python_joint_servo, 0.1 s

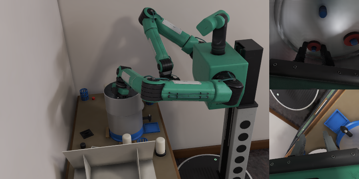R joints 127 20 -118 136 -74 57 144, 336 -60 212, 0 0 -100, 66 75 0, 45. L joints 103 11 -105 89 -98 84 108, 642 -4 217, 33 18 -93, -50 87 0, 35. Torso joints 638. Base. Camera 600 1412 1150, -5 -86 -51, -99 9 -6
right.servo_j([2.209, 0.348, -2.066, 2.381, -1.285, 0.993, 2.516])
right.gripper.move(0.045)
left.servo_j([1.803, 0.184, -1.833, 1.550, -1.708, 1.469, 1.891])
left.gripper.move(0.035)
torso.move(0.638)
base.move(0.000, 0.000, 0.000)

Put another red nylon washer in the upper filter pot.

left.servo_j([1.802, 0.184, -1.834, 1.548, -1.709, 1.468, 1.889])
left.gripper.move(0.050)
